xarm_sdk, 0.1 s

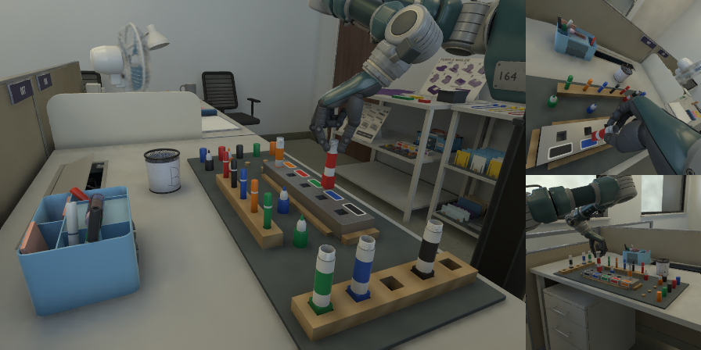R 482 -77 145, 1 0 -100, 78 -62 1, 10, tips 16 36 125, 22 61 124, 4 61 122, -10 40 66, -22 39 59. Base. Camera 840 393 304, -38 -85 -36, -92 40 3
arm.set_servo_cartesian([482.3, -77.2, 145.1, 179.6, -0.3, 51.6])
arm.set_gripper_position(93)
arm.move_thumb(16.0, 35.8, 125.5)
arm.move_index(21.9, 61.5, 124.2)
arm.move_middle(3.7, 61.1, 122.5)
arm.move_ring(-10.0, 40.2, 66.0)
arm.move_little(-21.5, 39.4, 59.4)
base.move(0.0, 0.0, 0.0)

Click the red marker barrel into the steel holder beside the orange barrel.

arm.set_servo_cartesian([490.9, -128.7, 146.4, 179.5, -0.1, 51.5])
arm.set_gripper_position(0)
arm.move_thumb(15.7, 54.0, 119.5)
arm.move_index(21.1, 53.7, 121.7)
arm.move_middle(4.6, 52.4, 118.5)
arm.move_little(-21.3, 39.4, 59.5)
base.move(-0.1, -0.1, 0.0)
